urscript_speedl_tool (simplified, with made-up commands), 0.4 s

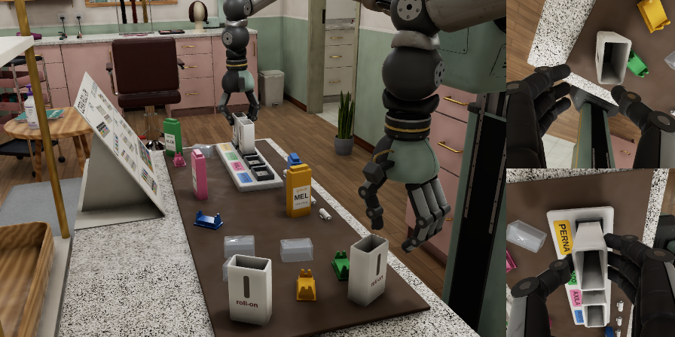R -49 362 1314, 1 100 0, 97 -1 25, 27, tips 0 -23 144, 23 23 146, 0 22 146, -23 22 146. L 207 342 612, 0 100 0, -66 0 75, 48, tips 0 34 144, 23 -32 146, 0 -32 146, -23 -32 146. Base. Camera 1231, -1 37 93, 100 3 0

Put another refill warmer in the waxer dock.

right: speedl(in_tool([0.001, -0.002, -0.035, 0.00, 0.00, 0.00]), a=5)
right: rq_move(229)
right: set_thumb([0.000, 0.000, 0.000])
right: set_index([0.000, 0.000, 0.000])
right: set_middle([0.000, 0.000, 0.000])
right: set_ring([0.000, 0.000, 0.000])
left: speedl(in_tool([0.002, 0.001, 0.001, 0.00, 0.00, 0.00]), a=5)
left: rq_move(158)
left: set_thumb([0.000, 0.000, 0.000])
left: set_index([0.000, 0.000, 0.000])
left: set_middle([0.000, 0.000, 0.000])
left: set_ring([0.000, 0.000, 0.000])
set_base([0.000, 0.000, 0.000])
